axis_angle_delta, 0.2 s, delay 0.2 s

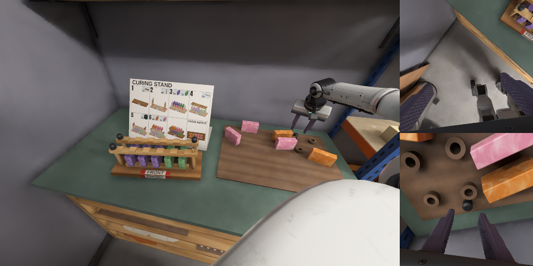R 330 -804 63, 10 -33 -94, 95 31 0, 46. L 480 216 404, 0 0 -100, 0 -100 0, 128. Base. Head -36 40. Camera 139 -50 534, 62 -45 -64, -59 -81 0

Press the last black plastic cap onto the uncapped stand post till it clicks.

right position: 0.0 0.0 -3.4; rotation: 0.16 -0.96 -0.24 0.1
left position: 0.0 0.0 0.0
base: 0.0 0.0 0.0
